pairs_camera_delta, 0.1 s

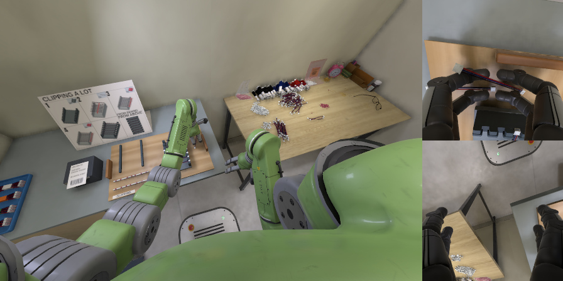R 148 124 628, 0 44 90, -100 -3 2, 126, tips 18 -79 144, 18 78 144, -18 78 144, -18 -78 144. L -93 -10 823, 5 51 86, 40 78 -49, 9, tips 18 13 130, 18 -12 130, -18 -12 130, -18 12 130. Base. Camera 710, 0 -53 -85

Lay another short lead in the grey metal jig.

R: position x=+0 y=+0 z=+0 rotation rx=+0.1 ry=+0.0 rz=+0.0 thumb thumb_x=+0 thumb_y=+0 thumb_z=+0 index index_x=+0 index_y=+0 index_z=+0 middle middle_x=+0 middle_y=+0 middle_z=+0 ring ring_x=+0 ring_y=+0 ring_z=+0 | L: position x=+1 y=-5 z=-10 rotation rx=-0.1 ry=+0.0 rz=+0.0 grip=+3 thumb thumb_x=+0 thumb_y=+1 thumb_z=+0 index index_x=+0 index_y=-1 index_z=+0 middle middle_x=+0 middle_y=-1 middle_z=+0 ring ring_x=+0 ring_y=+1 ring_z=+0 | base forward=+0 left=+0 turn_left=+0.0
